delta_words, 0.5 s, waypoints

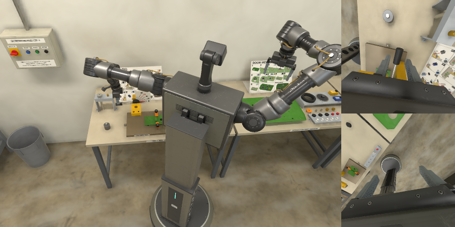R 597 689 992, 0 100 0, 88 0 -48, 110. L -364 1120 1230, 0 100 0, -12 0 99, 42. Base. Camera 1341, 2 71 70, 100 -3 0

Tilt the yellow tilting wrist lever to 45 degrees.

R right 0 L right 1 down 41 tipaway 0 B500500500
